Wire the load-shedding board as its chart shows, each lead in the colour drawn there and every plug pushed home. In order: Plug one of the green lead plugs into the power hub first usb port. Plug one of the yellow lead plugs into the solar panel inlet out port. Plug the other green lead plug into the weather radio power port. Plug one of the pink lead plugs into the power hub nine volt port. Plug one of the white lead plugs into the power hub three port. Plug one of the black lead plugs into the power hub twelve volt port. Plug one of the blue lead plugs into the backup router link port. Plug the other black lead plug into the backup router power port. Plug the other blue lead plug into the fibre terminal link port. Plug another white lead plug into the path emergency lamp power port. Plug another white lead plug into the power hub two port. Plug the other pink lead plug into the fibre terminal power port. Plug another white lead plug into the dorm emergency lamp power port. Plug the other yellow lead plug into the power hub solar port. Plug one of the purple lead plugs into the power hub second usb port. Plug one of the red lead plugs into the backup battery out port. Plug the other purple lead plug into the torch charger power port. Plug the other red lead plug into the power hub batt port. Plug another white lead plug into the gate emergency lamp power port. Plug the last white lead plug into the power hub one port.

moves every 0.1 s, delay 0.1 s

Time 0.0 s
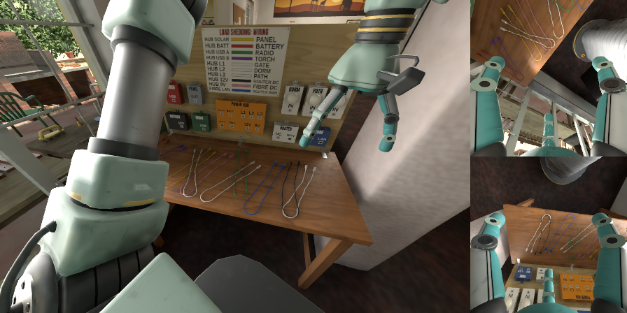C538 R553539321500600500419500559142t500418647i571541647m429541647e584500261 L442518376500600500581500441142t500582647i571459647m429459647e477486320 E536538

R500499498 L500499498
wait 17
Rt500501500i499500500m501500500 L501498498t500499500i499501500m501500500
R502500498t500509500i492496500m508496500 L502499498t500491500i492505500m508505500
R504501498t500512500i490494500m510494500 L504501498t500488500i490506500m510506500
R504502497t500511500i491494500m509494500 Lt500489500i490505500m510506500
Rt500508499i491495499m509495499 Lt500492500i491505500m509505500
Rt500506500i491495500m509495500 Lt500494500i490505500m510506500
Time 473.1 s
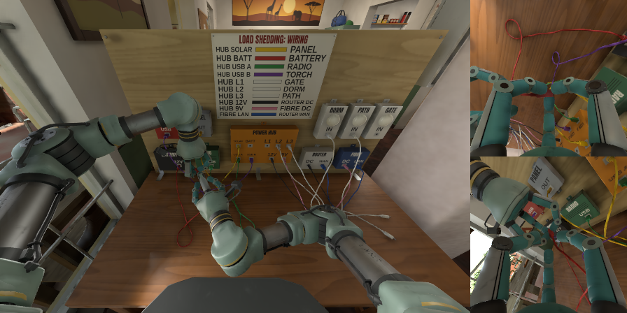C536 R474592342457500590516598508032t500476646i521512647m480512646e565603309 L464596357498600503422496562010t500513631i510495631m487493632e409546315 E500536

hold
hold
R498504504503497502500t500504500i496498500m503498500 Lt500497499i496498499m510507492
R495510510505494503500m504498500
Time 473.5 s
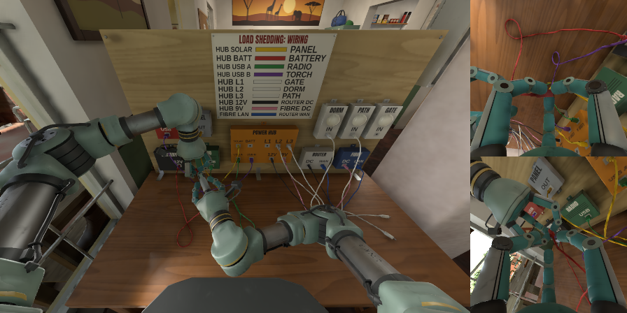C536 R474592343457499590516598508031t500477646i521512647m480512646e566602310 L464597358498600503422496562010t500513631i510495631m487493632e410547315 E500536

R493512515506493504500t500504500i496498500
R492510516506493503500t500504500i496498500m504498500
R492505515504495502500t500503499i495497498m504497498
R493501513t500502500i498499500m502499500
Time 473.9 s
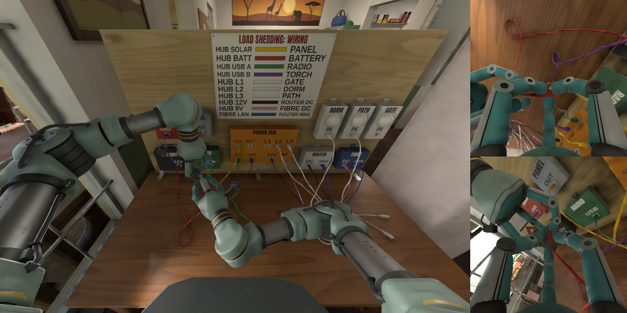C536 R471596348450491586511598516020t500482646i515509646m485509646e569598311 L464597358498600503422496562010t500513631i510495631m487493632e409547314 E500536

R495499508t500504498i494496497m506496497
Rt500500501i501500501m500500501
Rt500504498i494497497m505497497
Rt500500502i500500502m499500502 L500498499
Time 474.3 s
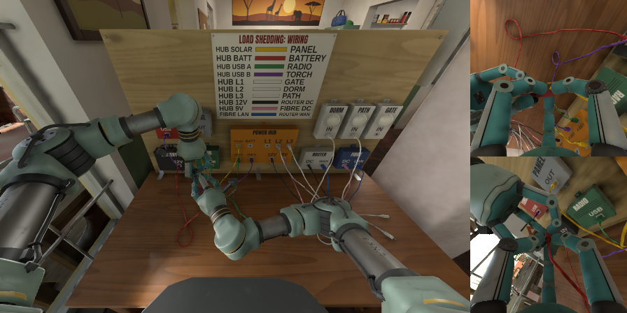C536 R469596351449491586511598517011t500485645i511506645m489506644e568597312 L464597357498600503422496562010t500513631i510495631m487493632e409547315 E500536

Rt500503501i498499502m501499502
Ri499500502m500500502
Rt500502499i498499499m502499499
Rt500508496i490494494m510495494
Rt500503499i496498498m504498499
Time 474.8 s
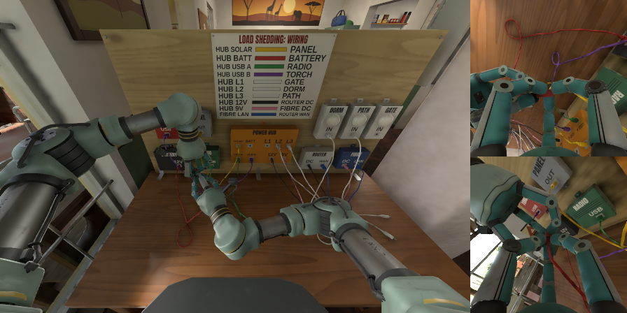C536 R469596351449491586511598517006t500488645i508505645m491505645e568597312 L464597358498600503422496562010t500513631i510495631m487493632e409547314 E500536

Rt500507497i491495495m509495496
Rt500511494i485491490m514492491
R501499500t500513493i483490489m516491490
R499498502t500512494i485491490m514492491
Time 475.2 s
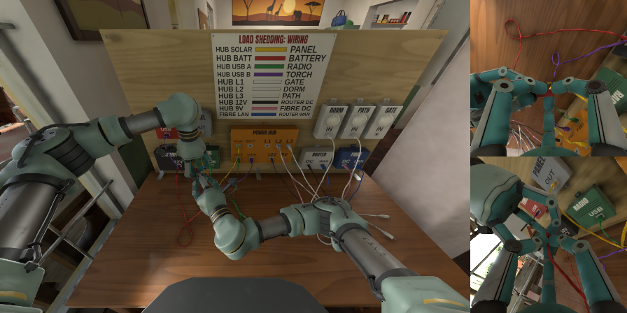C536 R469596351449491586511598517001t500490645i507504645m493504644e568597312 L464597358498600503422496562010t500513631i510495631m487493632e409547314 E500536

R498498503i484491489m514492490
R498498503t500513493i483491489m515492490
Li497497499m511507491
hold
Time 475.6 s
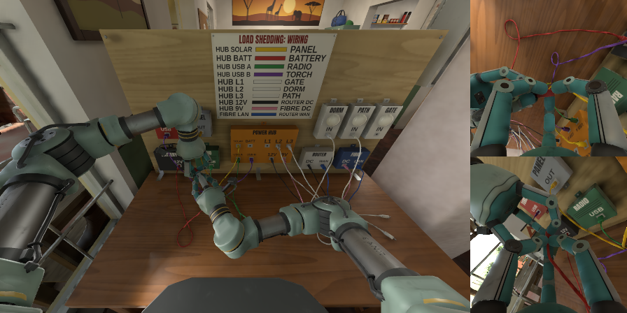C536 R469596351449491586510598517001t500490645i507504645m493504644e568597312 L464597358497600503422496562010t500514632i510495631m486494631e409547314 E500536

hold
Lt500498499i498498500m506503496
Lt500499500i499500500m500500501
Rm516491489 Lt500501500i501499500m499499500
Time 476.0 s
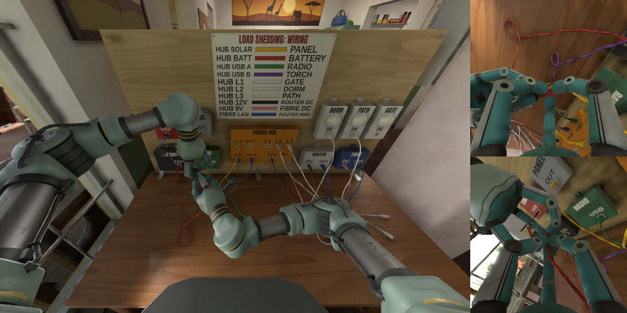C536 R469596351449491586510598516001t500490645i507504645m493504644e568597312 L464597358497600503422496562012t500515632i510495631m486494632e409547314 E500536

Lt500503500i503498500m498499500
Ri483490488 Lt500504499i504497500m497498499
Lt500505499i506496500m496497499
Li505496501m497496500
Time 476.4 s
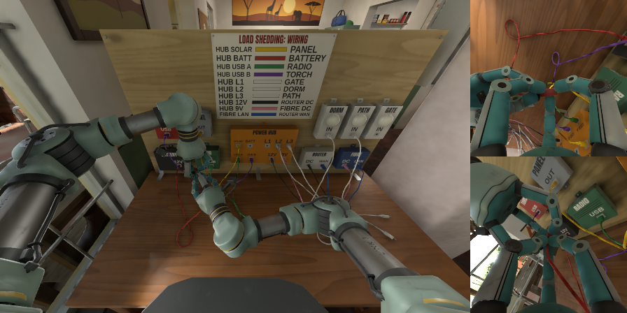C536 R469596352449491586511598516001t500490645i507504645m493504644e567597312 L464597358498600503422496562020t500519632i514493631m483492632e409547314 E500536

Lt500502500i504497501m499497501
hold
Lt500500501
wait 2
L497495502
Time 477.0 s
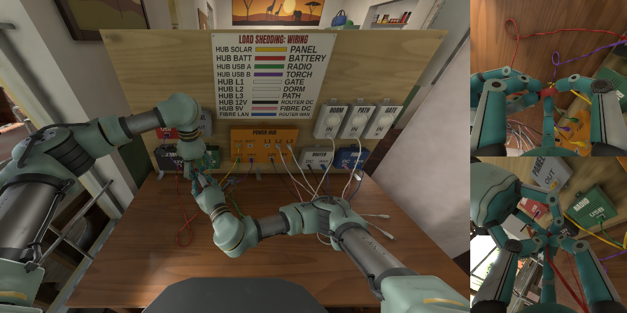C536 R469596352449491586511598517001t500490645i507504645m493504644e567597312 L464597358498600503422496562026t500521633i518490632m481489632e409547314 E500536

L494490506
L491479507
L489470504500501500500
L485467497499509499500
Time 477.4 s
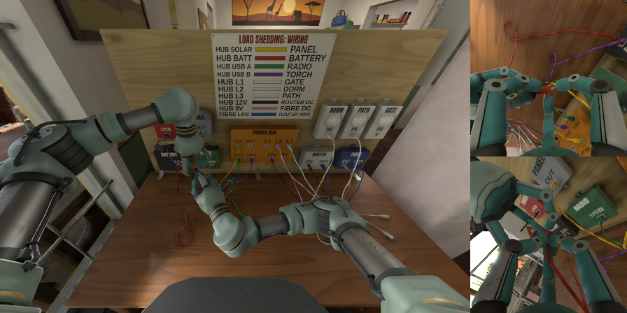C536 R469596352449491586511598516001t500490645i507504645m493504644e567596312 L462593360498600503422497562026t500521633i518490632m481489632e409545314 E500536

R503498499 L480471491499517499500
R511497500501502501500 L478481486498523499500
R522495502501504501500e515498498 L479491485498524499500
R536493504501507501500e524498496 L483497487498520499500
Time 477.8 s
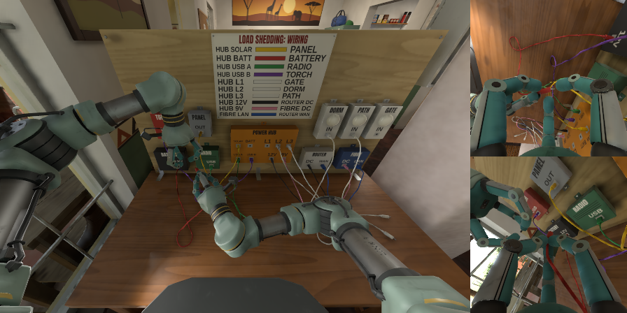C536 R471596352450490586510598517001t500490645i507504645m493504644e568597312 L455584357499600502435498576026t500521633i518490632m481489632e405540311 E500536

R548491505501509500500 L488499490499515499500
R558489506501511500500 L494499493499509500500
R563489507501512500500
R564490511502514501500
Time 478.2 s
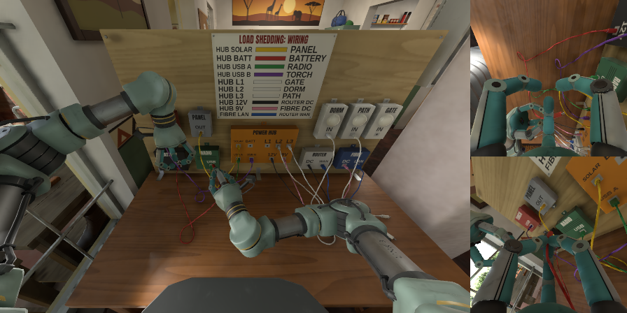C536 R487593354460489591512598517001t500490645i507504645m493504644e578596310 L451584354501600500449500586026t500521633i518490632m481489632e400542309 E500536

R562493516502516501500e534500486
R556498526503518501500e523500489 L501499499
R549504535503520501500e512502493
R539509543503519501500
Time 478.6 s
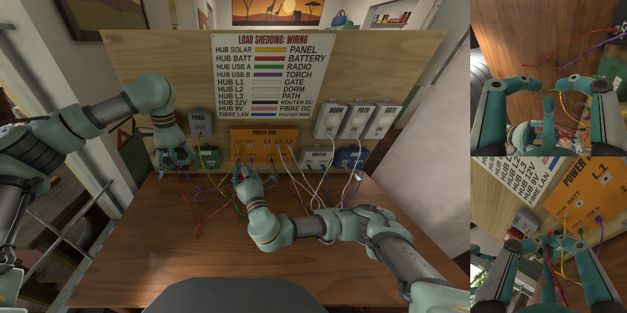C536 R508592362478487597514598516001t500490645i507504645m493504644e590597305 L451584354500600500450500586026t500521633i518490632m481489632e399542309 E500536

R529512546502517501500
R517512545501512500500
R508512542501508500500
R502509536
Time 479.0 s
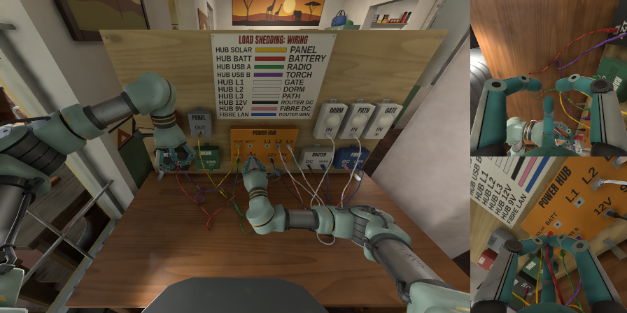C536 R518597379497484599517597516001t500490645i507504645m493504644e588598305 L451585354500600500450500586026t500521633i518490632m481489632e400543309 E500536

R499506528
R499503517
hold
hold
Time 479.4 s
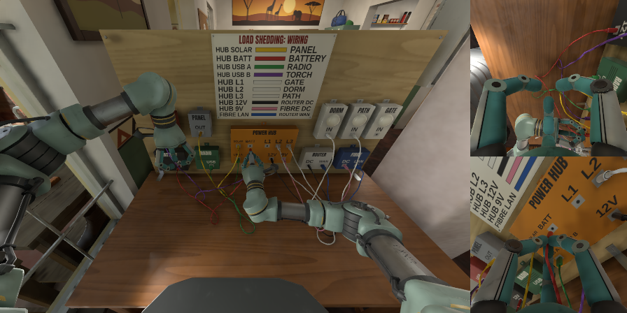C536 R518598387498484599517597516001t500490645i507504645m493504644e585597307 L451585354500600500450500586026t500521633i518490632m481489632e400542309 E500536

hold
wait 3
R499499498
hold
hold
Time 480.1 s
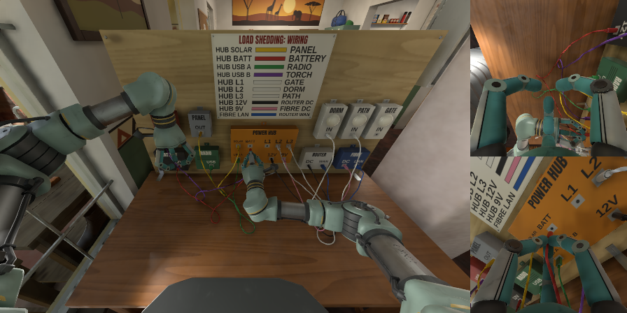C536 R518599387498484599517597516001t500490645i507504645m493504644e585597307 L451584354500600500449500586026t500521633i518490632m481489632e400542309 E500536

hold
R501498505
R501498511
R501498514e495491507
R501498512
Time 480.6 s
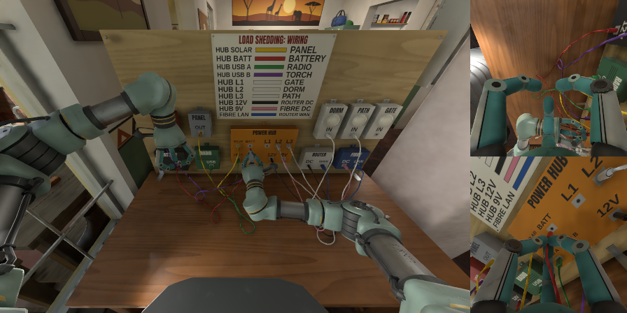C536 R518599389498484599517597516001t500490645i507504645m493504644e584596308 L451584354500600500450500586026t500521633i518490632m481489632e400543309 E500536

R500498510
R500499507
hold
hold
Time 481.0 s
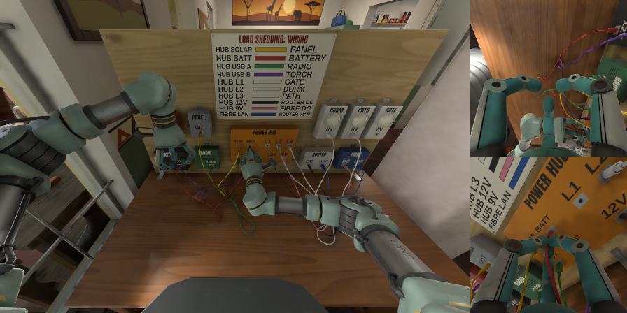C536 R517598393498484599517597516001t500490645i507504645m493504644e583594310 L451584354500600500450500586026t500521633i518490632m481489632e400542309 E500536

R502498502
hold
hold
hold
R502498504
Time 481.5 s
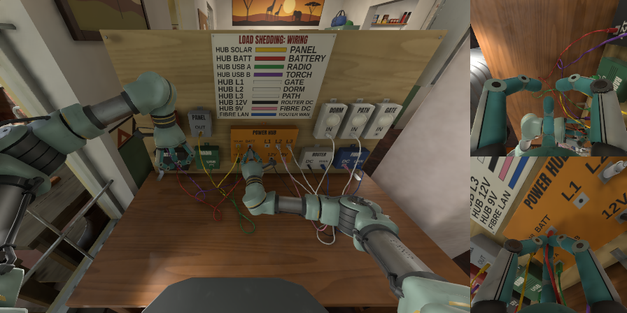C536 R517599393498484599517597516001t500490645i507503645m493504644e583594310 L451584354500600500450500586026t500521633i518490632m481489632e400542309 E500536

R502498507
R502498509
R502498511
R503498512
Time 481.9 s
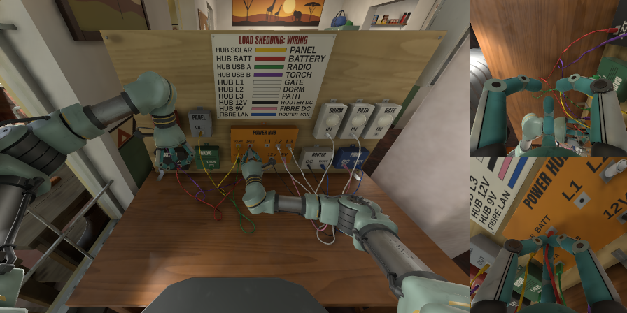C536 R517598394498484599517597516001t500490645i507503645m493504644e583594311 L451584354500600500449500586026t500521633i518490632m481489632e400542310 E500536

R503498513
R503498513
R502499509
R502499505
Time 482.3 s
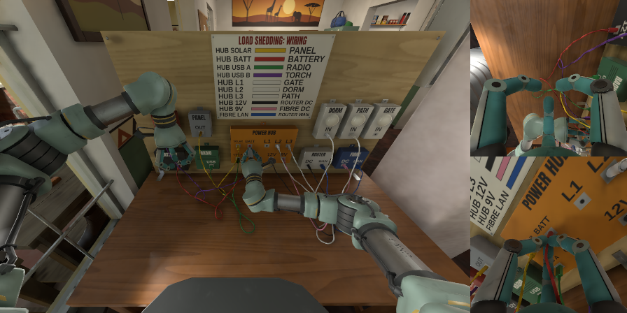C536 R517598396498484599517597516001t500490645i507503644m493503644e582593312 L451584355500600500450500586026t500521633i518490632m481489632e400543310 E500536

R502499501
R502499498
R502498497
R501498497
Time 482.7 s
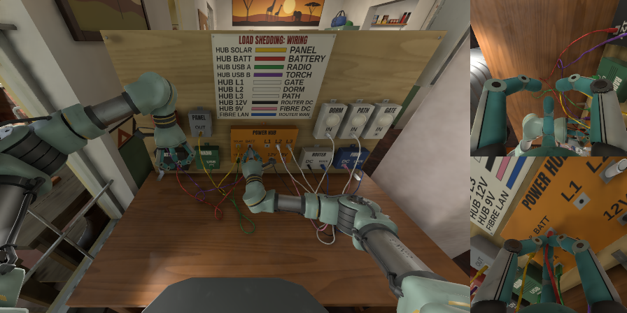C536 R518599395498484599517597516001t500490645i507503645m493503644e583594310 L451584354500600500450500586026t500521633i518490632m481489632e400543309 E500536

hold
hold
R501498500i483491489m515492490
R501498501t500507496i490495493m509496494
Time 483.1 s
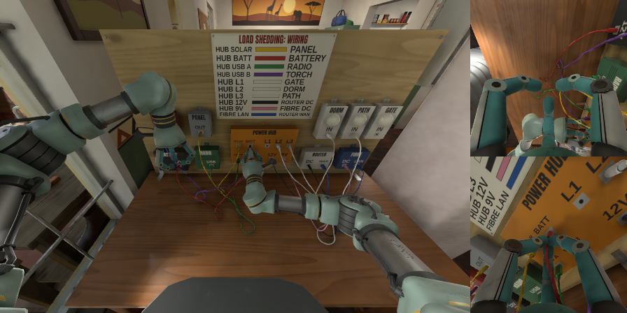C536 R518598394498484599517597516001t500490645i507503645m493503644e583594310 L451584354500600500449500586026t500521633i518490632m481489632e400542309 E500536

Rt500495500i503502499m496503500
R501498500t500487501i513508501m487508502
R501495492t500485502i515509502m486509503
R501490483m488507503
R502481472t500496501i505503502m495503501e511498497
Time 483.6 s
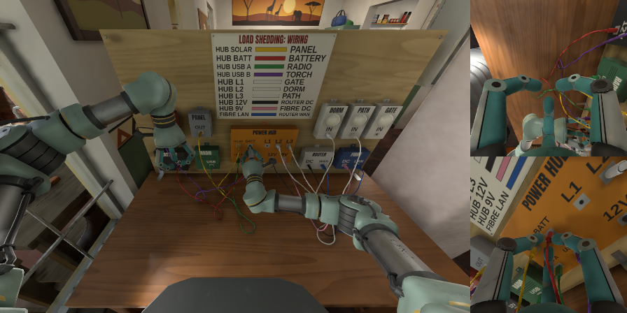C536 R518598393498484599517597516027t500478646i518510646m482511646e584594309 L451584354500600500449500586026t500521633i518490632m481489632e400542309 E500536

R504474464500499500500i501501501
R514474459499496500500
R527478457497493499500
R539485459495491499500
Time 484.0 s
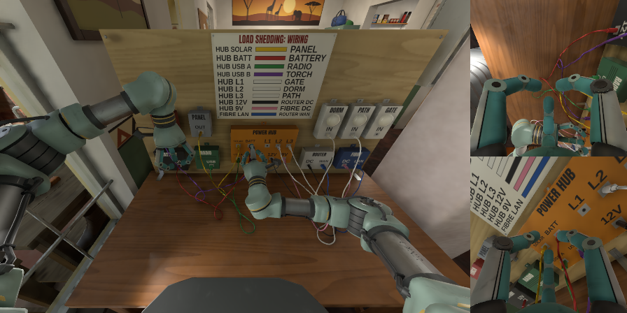C536 R520590382495485599517597515033t500475647i521512647m479512647e594592306 L451584354500600500449500586026t500521633i518490632m481489632e400542309 E500536

R546490461494489499500
R549494462494488499500e568467462
R549495463494488499500
R545496466494488499500
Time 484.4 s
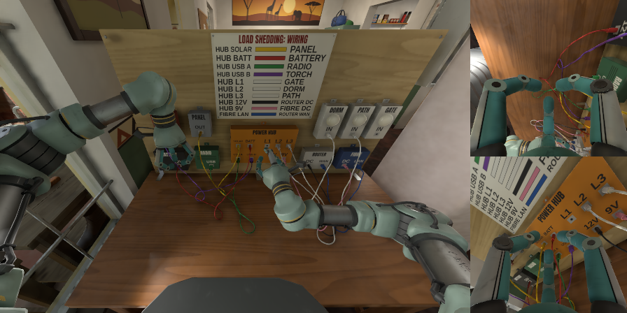C536 R535588369483492598516598511033t500475647i521512647m479512647e616582294 L451584354500600500450500586026t500521633i518490632m481489632e399542309 E500536

R540497470494489499500
R532497476495491499500
R523497482496494499500
R513498489
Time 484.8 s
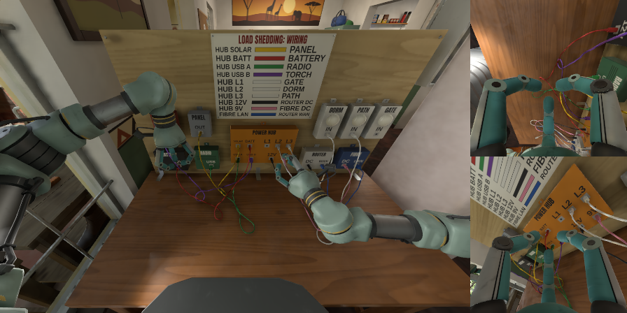C536 R548587359471499596516598506033t500475647i521512647m479512647e631573279 L451584354500600500449500586026t500521633i518490632m481489632e399542309 E500536

R505498495499498500500 L499499499
R501498498
hold
hold
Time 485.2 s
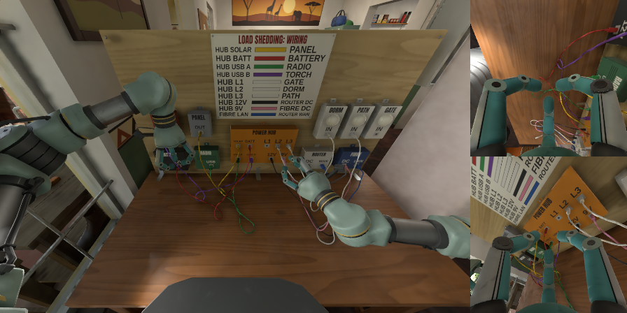C536 R550587357469500595516599505033t500475647i521512647m479512647e633572276 L451584354500600500450500586026t500521633i518490632m481489632e399542309 E500536

Li501500501
Lt500507506i507496507m494496506
Lt500523514i523487515m478487515
Lt500544515i538478515m462478515
Lt500549508i544474508m456475508
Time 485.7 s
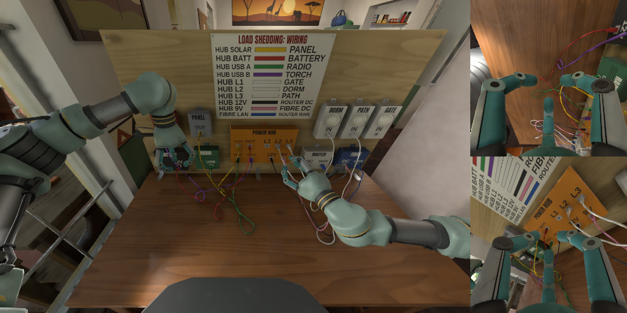C536 R550587357469500595516599505033t500475647i521512647m479512647e633572276 L451584354500600500450500586055t500535643i531482644m469482643e399542309 E500536

Lt500535501i530482501m470483501
Lt500520497i518489497m482490497
hold
hold
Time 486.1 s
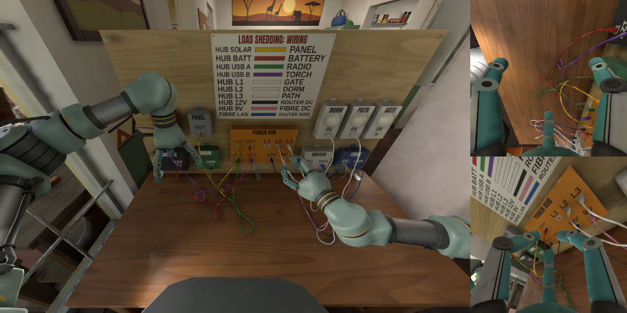C536 R550587357469500595516599505033t500475647i521512647m479512647e633572276 L451584354500600500449500586142t500580647i570460647m431460647e399542309 E500536

hold
Rt500495502i505503502m495503502 Lm499499500
Rt500478505i519511505m481511505
Rt500461504i537521503m464521504
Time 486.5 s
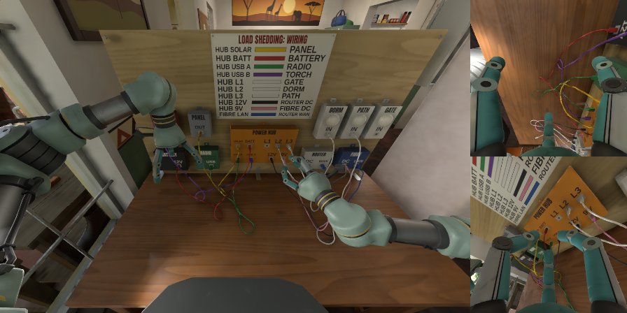C536 R550587357469500595516599505038t500473648i523514648m477514648e633572276 L451584354500600500449500586142t500582646i571459647m429459646e399542309 E500536

Rt500454499i543525498m457525498
Rt500464495i533519495m467519495
Rt500479495
Rt500491497
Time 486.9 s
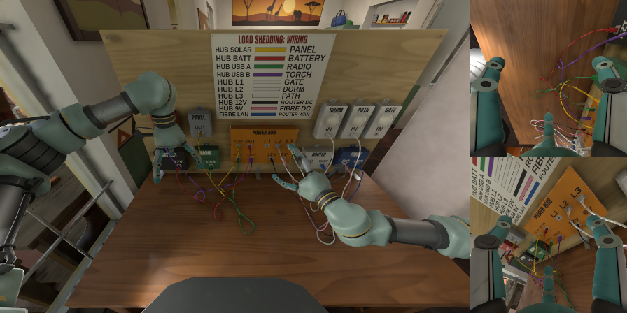C536 R550587357469500595516599505142t500421648i568540648m432540648e633572276 L451584354500600500449500586142t500582646i571459647m429459647e399542309 E500536

hold
hold
R501499500496503501500t500503500i499499500m502499500 L499494494t500497500i498501500m502501500
R502499502490505502500t500513500i491495500m509495500 L499490490t500489500i491506500m510506500
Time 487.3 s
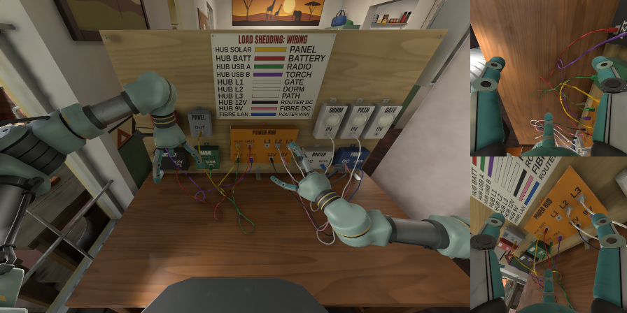C536 R551587357469501595516599505142t500418647i570541647m430541647e633572276 L451584354500600500450500586142t500582647i571459647m429459647e399542309 E500536

R502499503483509503500i490494500m510494500 L499490490t500488500i490506500m510506500
R502500503477511504500t500510499i491495499m509495499 L500494493t500490500i491505500m509505500
R503501504473513505500t500506499i492495499m509495499e486476525 Lt500493500i491505499m509505499
R504501504470515505500t500505500i491495500m509494500 Lt500495500i491505500m509505500
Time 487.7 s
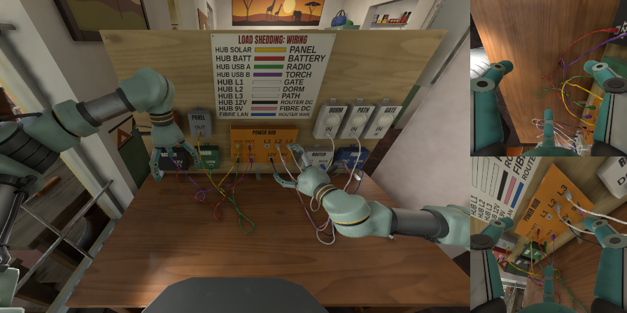C536 R552588359478519596511598483121t500432646i559534647m441534647e631569280 L451582352500600500449500586122t500569647i560465647m440465647e398540308 E500536

R504502503469515506500t500505500i490494500m510494500 Lt500495500i491505500m509506500
R505502502468516506500t500506500i490494500m511494500 Lt500494500i490506500m510506500
R505502500468516506500t500507500i490494500m510494500 Lt500493500i491506500m510506500
R505501499468516505500t500508500i490494500m510494500 Lt500492500i491506500m510506500
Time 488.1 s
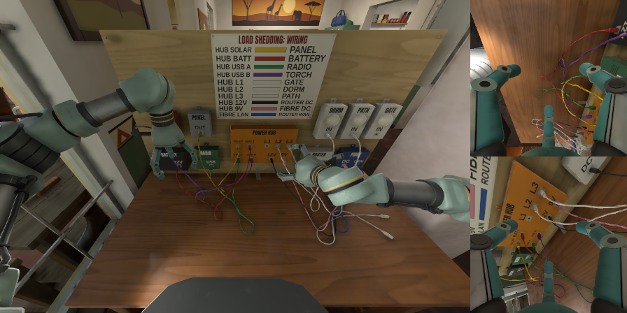C536 R554590360492551586498586449098t500439646i548528647m453527647e627559288 L451582351500600500449500586099t500561647i548472647m452472647e398540308 E500536

R505501498468515506500t500508500i490494497m510494496 Lt500492500i490506500m510506500
R505501496467515506500t500509500i490494493m510494492 Lt500492500i490506500m510506500
R505502494467516506500t500509500i490494490m511494488 Lt500492500i489506500m511506500
R505502492468516506500t500510499i489494489m511494490 Lt500492500i489506500m511506500
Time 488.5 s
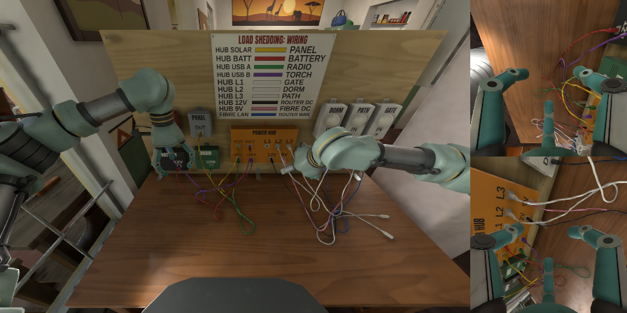C536 R557592359501579561481560423071t500449646i535520642m466519641e621548294 L451582351500600500449500586075t500552647i537479647m463479647e398540308 E500536

R505502490468516506500t500512493i490494492m510494493 Lt500489500i489506500m511506500
R506502488469515506500t500512490i490495496m509495497 Lt500488500i489506500m511506500
R506502488470514506500t500512488i493496498 Lt500488500i495503500m505503500
R505502489473513505500t500511492 Lt500487500i495503500m505503500
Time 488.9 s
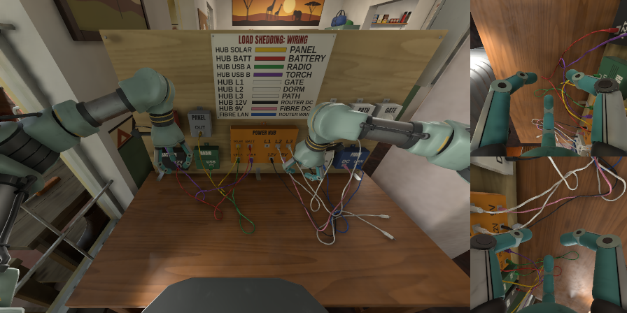C536 R559594355503597523460523411040t500466637i522513633m479512633e614539299 L451582351500600500449500586045t500537647i524486647m477487647e398540308 E500536

R504502491478511504500t500508496 Lt500487500
R503501493484508503500t500506499 Lt500497499i493504498m506503498
R502500495491504502500t500505500 Lt500497500i499501500m501501500
R501499497496502501500t500495502i496498499m503498499 Lt500497500
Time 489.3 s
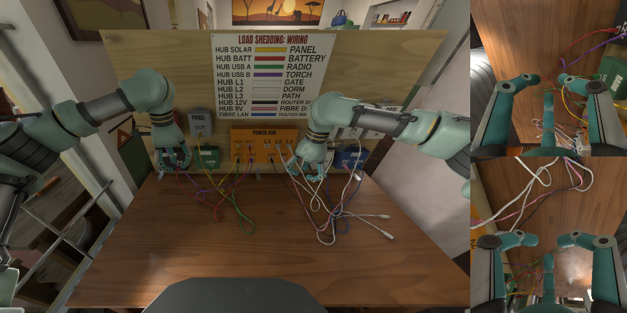C536 R560595352500600502450501413032t500475633i520512632m480512632e611537301 L451582351500600500449500586032t500528646i519489646m481489646e398540308 E500536

Rt500502500i499500500m500500501 Lt500496500i502499500
Rm500500501 Lm499499500
Ri502501501
Rm499500500
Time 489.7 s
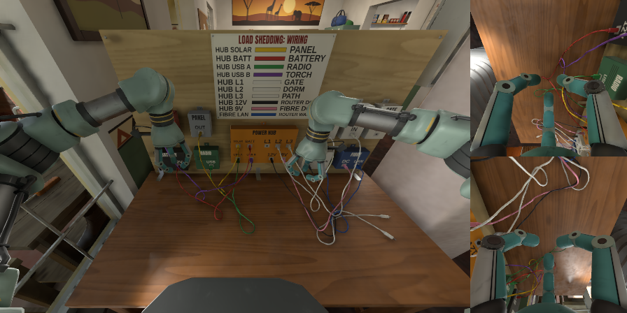C536 R560594352500600501450500414030t500477633i520511633m480511633e610536301 L451582351500600500449500586032t500524647i521488646m479488647e398540308 E500536

hold
B500499500
B500494500
B500486500
B501475500
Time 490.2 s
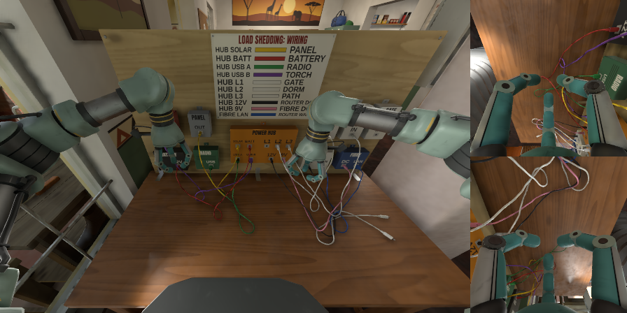C536 R561594352500600501450501414031t500477633i520512633m480511633e612536301 L451582351501600500450500586032t500524647i521488646m479488647e400540308 E500536

B501465500
B501456500
B501448500
B501442500
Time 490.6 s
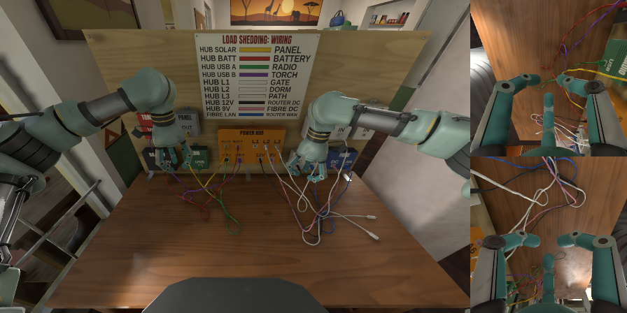C536 R561595352500600501450501414031t500477633i520512633m480511633e612537301 L452582351500600500450500586032t500524647i521488646m479488647e400540308 E500536

B501439500
B501437500
B501436500
B501437500
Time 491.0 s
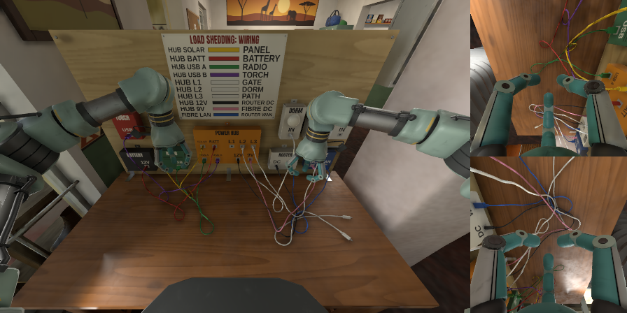C536 R560594352500600501450501414031t500477633i520512633m480511633e610536301 L451582351500600500450500586032t500524647i521488646m479488647e398540308 E500536

B501440500
B501445500
B501452500
B501460500
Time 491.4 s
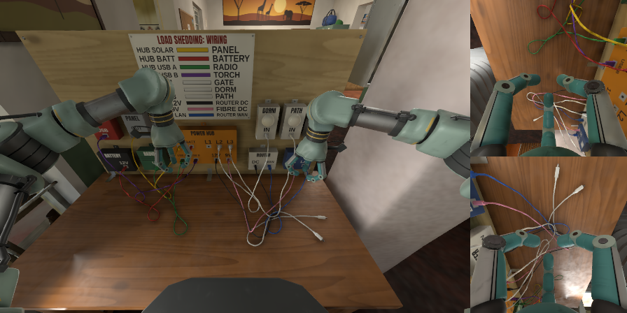C536 R560595352499600501450500414031t500477633i520512633m480511633e609536301 L450582351500600500450500586032t500524647i521488646m479488647e397540308 E500536

B501468500
B500478500
B500489500
hold
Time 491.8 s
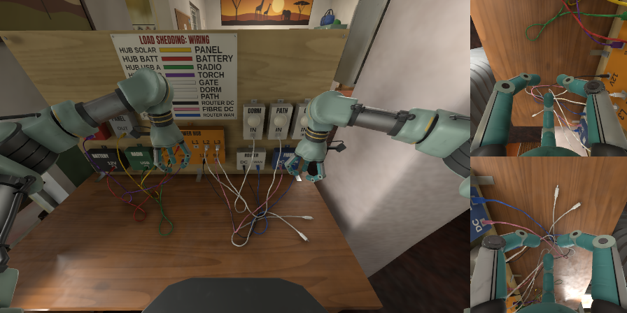C536 R559595352500600501450500414031t500477633i520512633m480511633e608536301 L450582351500600500449500586032t500524647i521488646m479488647e396540307 E500536

hold
hold
hold
hold
